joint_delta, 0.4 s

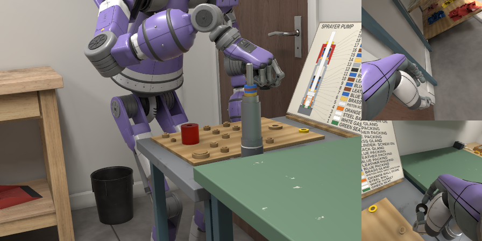R joints 71 39 -40 96 55 -67 33, 588 -130 927, -5 33 -94, 99 17 0, 11, tips 18 28 107, 18 64 108, 7 44 64, -10 41 57. L joints 17 30 -59 48 -91 -26 151, 197 276 435, 0 0 -100, -100 1 0, 34, tips 15 -22 124, 21 -72 125, 4 -71 126, -12 -72 122. Torso joints 430. Base. Camera 1365 -990 1121, -78 59 -22, 62 78 -7

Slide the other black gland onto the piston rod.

R607524545400614425390489t500504498i501494496m500501499r500501499 L500500500500500500500501t500500500i500501500m500500500r500500500 B500500500
